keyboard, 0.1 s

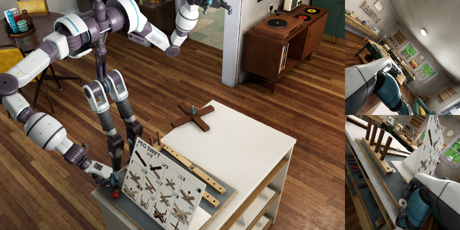R -403 1318 1063, 3 100 -3, 97 -3 -24, 17, tips 25 32 134, 26 84 135, 8 55 93. L 219 768 1869, 2 12 -99, -100 2 -2, 119, tips 21 13 152, 30 -130 154, 6 -130 154. Base. Camera 1329, -4 64 77, 100 6 0

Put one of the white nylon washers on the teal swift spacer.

R> x1 thumb 0 2 0 index 0 -2 1
